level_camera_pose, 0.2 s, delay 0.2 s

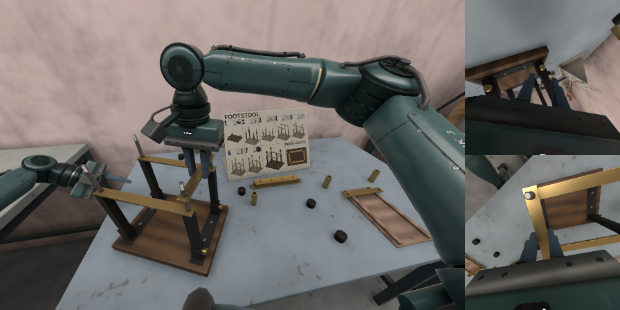R -77 232 278, -2 100 -2, -98 -1 22, 21. L -371 395 386, 79 57 23, 19 -57 80, 31. Base. Head -10 34. Camera 501, 0 56 83, 100 0 0
R481558319498600498402499522021 L407599347579557523519443580031 B500500500 E500500

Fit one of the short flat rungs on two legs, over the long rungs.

R481567319498600498402499522000 E501500
